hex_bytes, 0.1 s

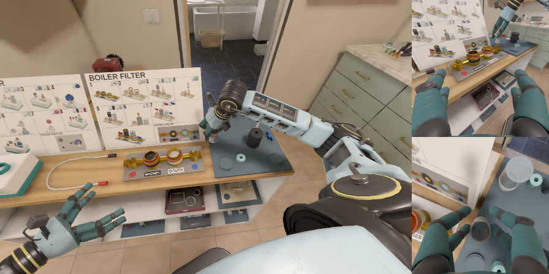R 23 454 442, -22 91 35, 85 0 53, 29, tips 19 -23 131, 19 22 131, -19 25 132, -19 -25 131. L -279 446 148, 50 31 81, 85 0 -52, 112, tips 19 66 131, 19 -66 131, -19 -66 131, -19 66 131. Base. Head -27 49. Camera 545, 0 75 66, 100 0 0

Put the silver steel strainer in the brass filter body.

8207AC7E88097FE7EEBAB80080080080080080080080080080080D806800800800800800800000800800800800800800800800800800800800800800800800800
